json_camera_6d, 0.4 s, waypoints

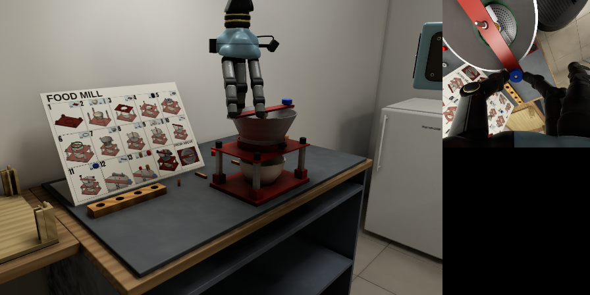R 36 -107 814, -1 95 30, 17 29 -94, 24, tips 0 -25 176, 30 107 170, 0 22 178, -30 108 169. Base. Camera 393, 0 -96 -29
{"arm": {"position": [0.036, -0.107, 0.814], "rotation": [0.985, -0.045, 0.167, 0.173, 0.294, -0.940], "gripper": 0.024, "thumb": [0.000, -0.025, 0.176], "index": [0.030, 0.107, 0.170], "middle": [0.000, 0.022, 0.178], "ring": [-0.030, 0.108, 0.169]}, "base": [0.000, 0.000, 0.000]}

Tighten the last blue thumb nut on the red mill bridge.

{"arm": {"position": [0.034, -0.108, 0.814], "rotation": [0.779, 0.190, -0.597, -0.626, 0.227, -0.746], "gripper": 0.009, "thumb": [0.000, -0.017, 0.173], "index": [0.030, 0.099, 0.175], "middle": [0.000, 0.008, 0.174], "ring": [-0.030, 0.097, 0.175]}, "base": [0.000, 0.000, 0.000]}
